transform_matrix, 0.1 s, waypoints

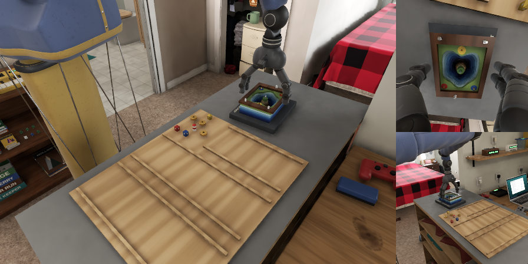R 812 109 953, 0 1 -100, -98 19 0, 140, tips 0 -82 177, 15 80 178, -15 80 178. Camera 953 -728 1438, -35 69 -63, 91 42 -4
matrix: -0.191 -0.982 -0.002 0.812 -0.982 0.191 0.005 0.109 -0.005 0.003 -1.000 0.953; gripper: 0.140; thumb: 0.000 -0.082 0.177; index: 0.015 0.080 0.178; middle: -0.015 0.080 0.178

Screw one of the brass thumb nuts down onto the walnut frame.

matrix: 0.034 -0.999 0.001 0.770 -0.999 -0.034 0.007 0.081 -0.007 -0.001 -1.000 0.992; gripper: 0.107; thumb: 0.000 -0.068 0.177; index: 0.015 0.059 0.178; middle: -0.015 0.059 0.178
